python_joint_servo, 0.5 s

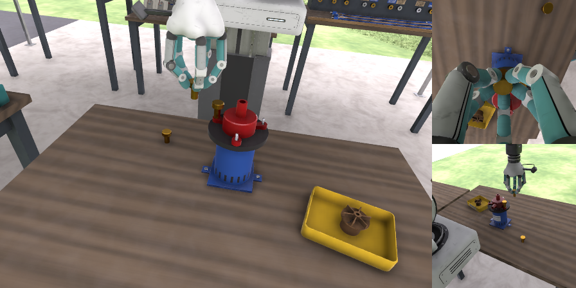R joints 2 24 109 0 47 -134, 564 -13 251, 0 0 -100, -68 74 0, 20, tips 0 -18 146, 16 -5 146, 10 14 146, -11 15 147, -19 -6 146. Torso joints 776. Base. Camera 1047 107 475, -79 -11 -60, -19 98 7
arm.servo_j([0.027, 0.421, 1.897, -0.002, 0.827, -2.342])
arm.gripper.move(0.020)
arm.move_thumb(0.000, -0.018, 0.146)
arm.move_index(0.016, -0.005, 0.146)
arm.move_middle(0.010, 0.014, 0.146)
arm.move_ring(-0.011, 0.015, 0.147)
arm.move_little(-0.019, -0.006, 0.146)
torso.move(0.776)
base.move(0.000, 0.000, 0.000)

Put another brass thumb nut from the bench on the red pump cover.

arm.servo_j([-0.137, 0.518, 1.773, 0.005, 0.850, -2.906])
arm.gripper.move(0.006)
arm.move_thumb(0.000, -0.003, 0.137)
arm.move_index(-0.003, 0.001, 0.133)
arm.move_middle(-0.004, -0.002, 0.133)
arm.move_ring(0.003, -0.005, 0.132)
arm.move_little(0.003, 0.001, 0.132)
